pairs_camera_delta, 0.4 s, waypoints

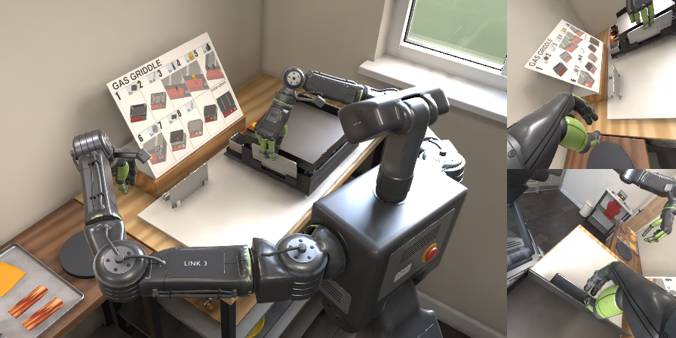R 58 -47 1477, -1 74 67, -59 53 -60, 6, tips 15 39 123, 24 59 125, 6 60 125, -10 42 56, -22 41 51. L -315 40 1261, -3 77 64, -11 63 -77, 18, tips 15 -30 124, 24 -64 126, 7 -63 125, -10 -40 66, -21 -39 59. Base. Camera 1929, 2 -77 -64

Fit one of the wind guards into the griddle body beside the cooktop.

R: position x=+2 y=+0 z=+3 rotation rx=-0.2 ry=+0.0 rz=+0.1 grip=+11 thumb thumb_x=+1 thumb_y=-11 thumb_z=+2 index index_x=+0 index_y=+0 index_z=+0 middle middle_x=+0 middle_y=+0 middle_z=+0 ring ring_x=+0 ring_y=+0 ring_z=+0 little little_x=+0 little_y=+0 little_z=+0 | L: position x=+0 y=+0 z=+0 grip=+1 thumb thumb_x=+0 thumb_y=+1 thumb_z=+0 index index_x=+0 index_y=+0 index_z=+0 ring ring_x=+0 ring_y=+0 ring_z=+0 little little_x=+0 little_y=+0 little_z=+0 | base forward=+0 left=+0 turn_left=+0.0
